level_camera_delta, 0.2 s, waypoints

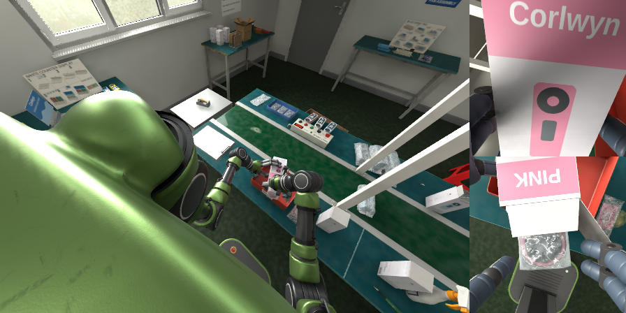R 192 699 291, 7 98 17, 95 -1 -32, 68, tips 0 -43 145, 12 42 147, -12 42 146. L 233 755 437, 99 3 -15, -6 98 -19, 65, tips 0 41 145, 12 -41 147, -12 -41 147. Base. Camera 946, 0 82 57, 100 0 0

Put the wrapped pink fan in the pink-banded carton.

R497475483500497496501t500500500i500500500m500500500 L499503512485497505486t500493499i500505500m500505500 B500500500
